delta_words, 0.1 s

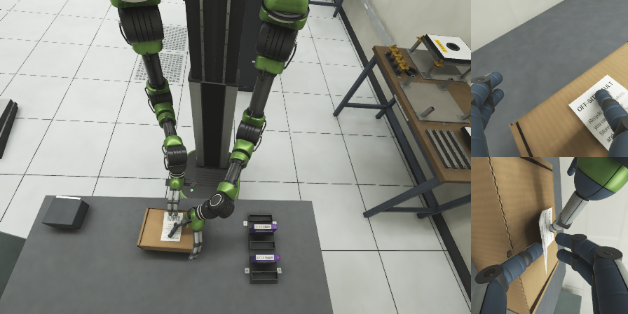R -162 937 279, -3 37 -93, -2 -93 -37, 15, tips 0 -16 145, 12 16 146, -12 16 146. L -116 945 150, -41 57 -71, -74 25 62, 116, tips 0 67 145, 12 -65 147, -12 -66 147. Base. Camera 1930, 8 86 51, 100 -10 0

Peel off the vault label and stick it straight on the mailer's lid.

R right 1 down 1 away 2 tipaway 0 close 2t500502499i500500500m500500500 L down 9 away 1 tipnear 1 tipright 2 open 1t500501501i500499500m500500500 B500500500
